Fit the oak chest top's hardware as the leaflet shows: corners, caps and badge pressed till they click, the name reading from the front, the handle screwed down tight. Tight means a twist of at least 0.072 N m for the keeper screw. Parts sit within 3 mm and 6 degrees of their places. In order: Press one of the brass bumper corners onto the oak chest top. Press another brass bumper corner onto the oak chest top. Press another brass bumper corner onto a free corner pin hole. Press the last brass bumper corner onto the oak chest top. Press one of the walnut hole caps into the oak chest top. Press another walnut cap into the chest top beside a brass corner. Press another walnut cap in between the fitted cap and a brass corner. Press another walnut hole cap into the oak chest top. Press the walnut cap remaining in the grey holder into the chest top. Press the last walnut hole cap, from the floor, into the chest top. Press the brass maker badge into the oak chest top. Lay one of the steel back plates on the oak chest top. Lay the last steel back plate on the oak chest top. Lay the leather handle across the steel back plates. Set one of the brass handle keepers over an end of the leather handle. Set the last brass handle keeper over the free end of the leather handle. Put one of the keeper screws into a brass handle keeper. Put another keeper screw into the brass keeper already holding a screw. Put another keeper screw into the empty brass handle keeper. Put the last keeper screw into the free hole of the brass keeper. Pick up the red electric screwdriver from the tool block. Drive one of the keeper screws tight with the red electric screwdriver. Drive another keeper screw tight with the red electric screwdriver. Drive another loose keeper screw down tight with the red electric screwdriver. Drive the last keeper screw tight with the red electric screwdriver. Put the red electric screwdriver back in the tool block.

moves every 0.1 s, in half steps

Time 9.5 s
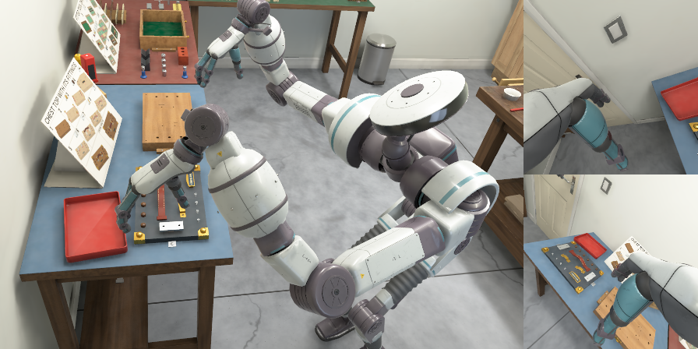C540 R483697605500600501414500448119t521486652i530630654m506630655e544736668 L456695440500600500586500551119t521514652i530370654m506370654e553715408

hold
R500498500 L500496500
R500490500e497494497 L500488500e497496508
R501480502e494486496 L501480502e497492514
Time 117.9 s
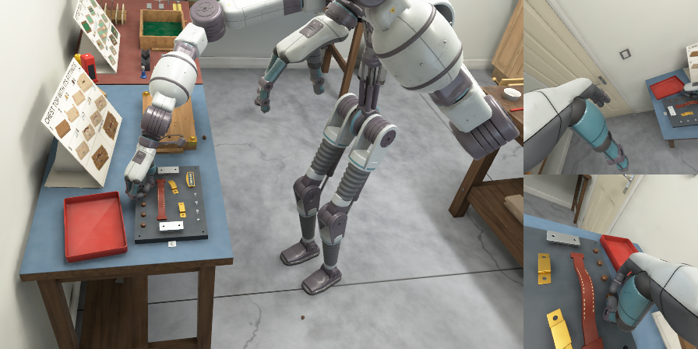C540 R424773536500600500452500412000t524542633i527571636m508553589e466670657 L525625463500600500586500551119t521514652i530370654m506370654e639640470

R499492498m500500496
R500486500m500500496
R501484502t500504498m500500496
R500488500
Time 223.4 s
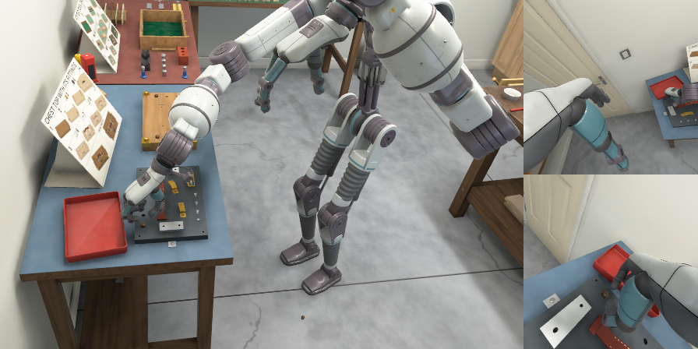C540 R432768505500600500414500449013t524534633i526581635m508554593e488693627 L525625463500600500586500551119t521514652i530370654m506370654e639640470

R493518483
R494518485
R496518491
R498516496
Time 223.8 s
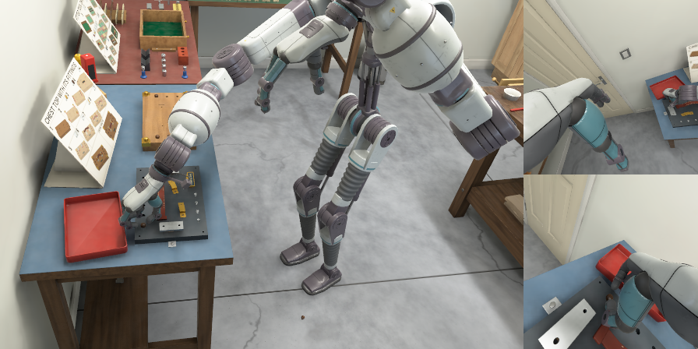C540 R431772502500600500414500449013t524534634i526581635m508554593e491693622 L525625463500600500586500551119t521514652i530370654m506370654e639640470

R500510500
hold
hold
Rt500502500i500498500
Rt500505500i500495500
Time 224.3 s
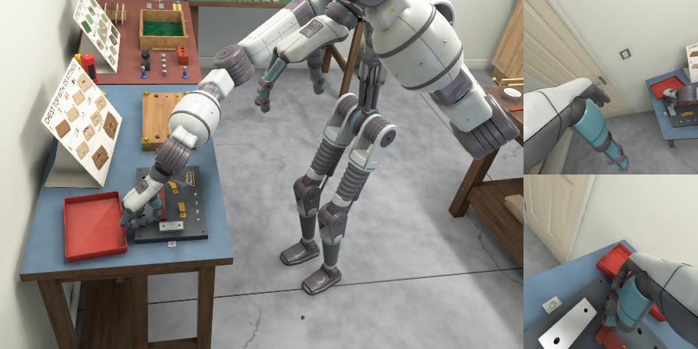C540 R431774502500600500414500449012t524535634i526580635m508554593e492693621 L525625463500600500586500551119t521514652i530370654m506370654e639640470

hold
Ri501495500
Ri501495500
Rt501501500i501495500
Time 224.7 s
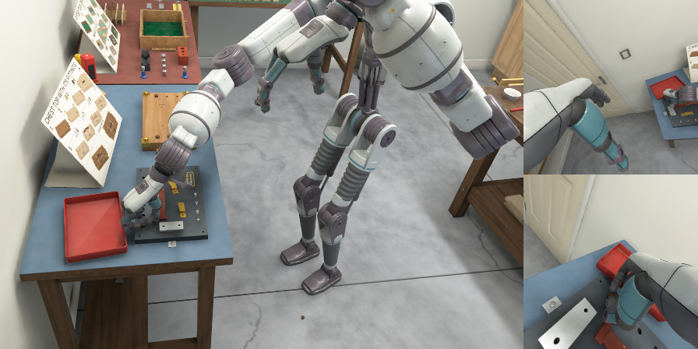C540 R431774502500600500414500449004t524539634i527574636m508554593e492693621 L525625463500600500586500551119t521514652i530370654m506370654e639640470

Rt500503500i500495500
Rt500504500i500495500
Rt500504500i500495500
Rt500501499i500499499
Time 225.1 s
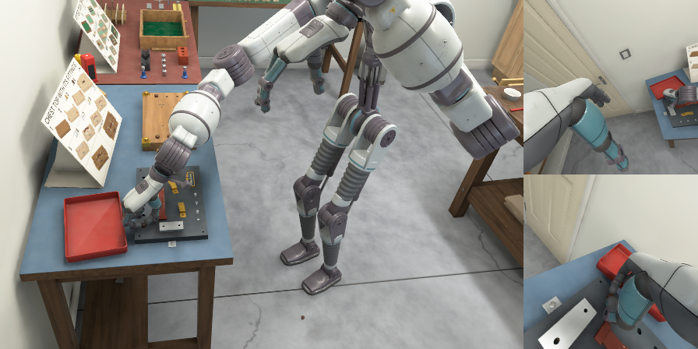C540 R431773502499600500414499449001t524541634i527570637m509554593e492693621 L525625463500600500586500551119t521514652i530370654m506370654e639640470

Rt501503498i501497498m500500498
Rt501503497i501497497m500499496
Rt501505498i501495498
R500496500m500500496
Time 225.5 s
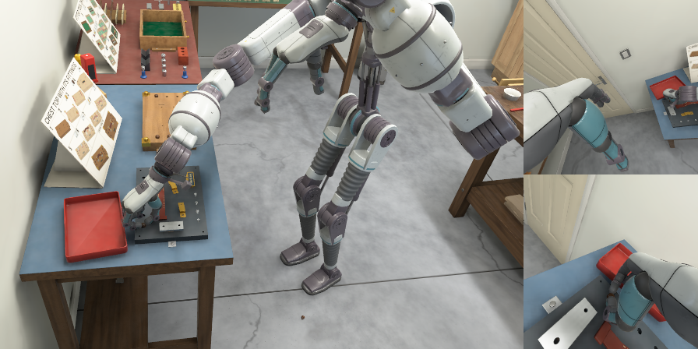C540 R431774502500600500414500449001t524541633i527570636m509553589e492693621 L525625463500600500586500551119t521514652i530370654m506370654e639640470

R500492500m500500496
R498488501m500500496
R500486500m500500496
R500490500
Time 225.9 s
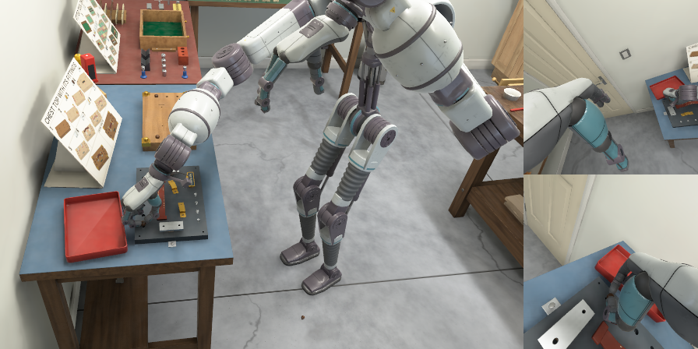C540 R431771502499600500414499449001t524541634i527570636m509554584e491693622 L525625463500600500586500551119t521514652i530370654m506370654e639640470

R500496500m500501497
hold
hold
R501484502
R500464506
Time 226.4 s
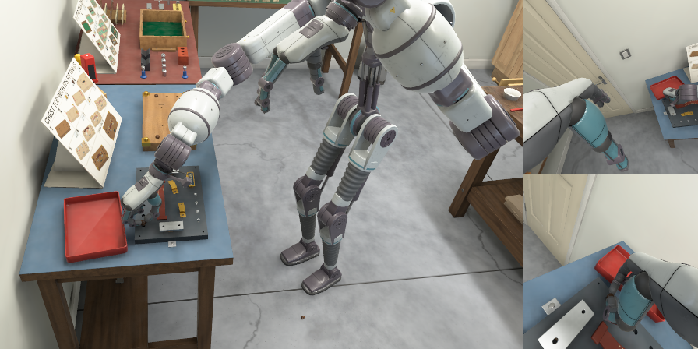C540 R431770502500600500414500449001t524541634i527570636m509555582e490693623 L525625463500600500586500551119t521514652i530370654m506370654e639640470

R500440515m500501499e468480533
R499430529
R499436548502502499500
R499458570501504497500
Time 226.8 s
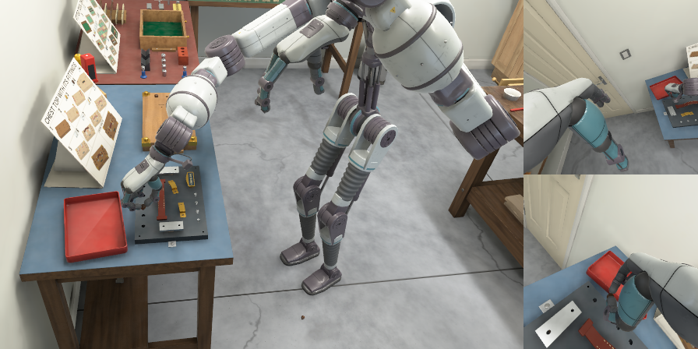C540 R431758506499600500414499449002t524541634i527570636m509556581e483689632 L525625463500600500586500551119t521514652i530370654m506370654e639640470

R499482585501506497500
R499496591501508497500e471512592
R500500593501508497500e475510591
R500500593502508499500e481510590
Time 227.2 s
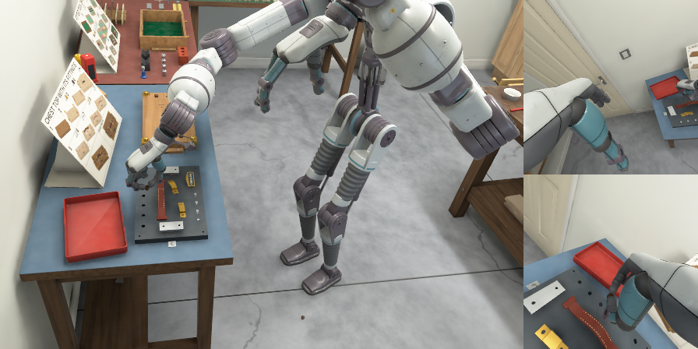C540 R431754526499600500411499454002t524541634i527570636m509556581e477692652 L525625463500600500586500551119t521514652i530370654m506370654e639640470

R502504592502508499500e487510588
R502502592501508497500e489506587
R500502593501508497500e491504586
R500502593501508497500e494502585
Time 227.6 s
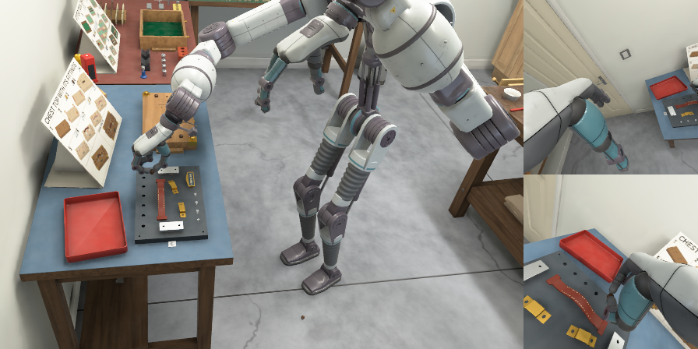C540 R431754543499600500409499458002t524541634i527570636m509556581e474694671 L525625463500600500586500551119t521514652i530370654m506370654e639640470

R499502591501508497500e496500584
R499502591502508499500e501498584
R500504593502508499500e502498584
R500500593501508497500e504494583
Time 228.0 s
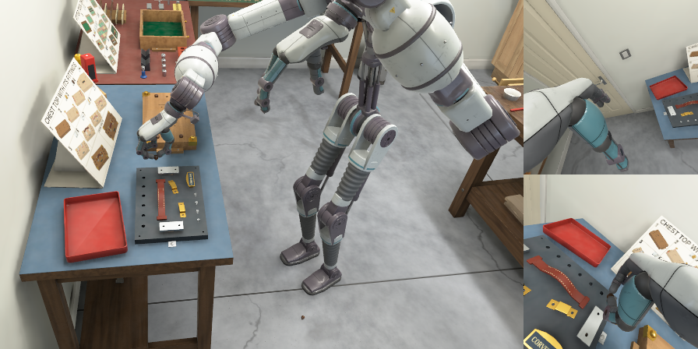C540 R431754565499600500407499464002t524541634i527570636m509556581e474694689 L525625463500600500586500551119t521514652i530370654m506370654e639640470

R500502593501508497500e506492582
R499502591500508500500e508488581
R501502591502508499500
R501500591501508497500
